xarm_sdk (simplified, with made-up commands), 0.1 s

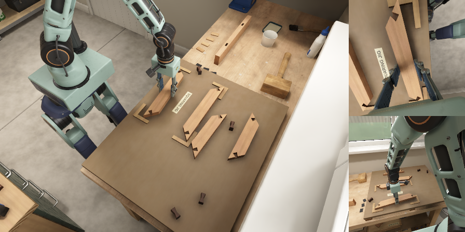R 358 209 72, 0 0 -100, -99 -10 0, 45. Base. Camera 754 -329 864, -31 46 -83, 83 55 0
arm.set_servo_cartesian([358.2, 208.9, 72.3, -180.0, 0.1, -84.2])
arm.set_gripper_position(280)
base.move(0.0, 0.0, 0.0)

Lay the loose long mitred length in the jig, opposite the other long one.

arm.set_servo_cartesian([344.6, 209.5, 72.3, -180.0, 0.1, -88.2])
arm.set_gripper_position(201)
base.move(-0.1, -0.2, 0.0)
